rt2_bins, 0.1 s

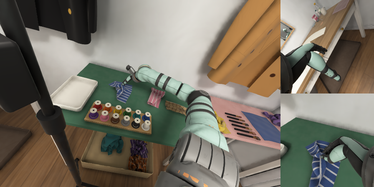R 559 -555 62, 42 42 -80, 43 -88 -23, 0, tips 14 31 104, 18 44 104, 5 41 105. L 666 220 168, 0 0 -100, -99 -16 0, 81, tips 13 10 103, 18 -89 104, 3 -89 105. Base. Head -55 30. Camera 211 -75 500, 31 -71 -63, -78 -57 26

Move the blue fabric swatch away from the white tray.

0 128 128 128 129 127 128 255 128 128 128 128 128 128 128 128 128 128 128 128 128 128 128 0 128 128 128 128 128 128 128 128 128 128 128 128 128 128
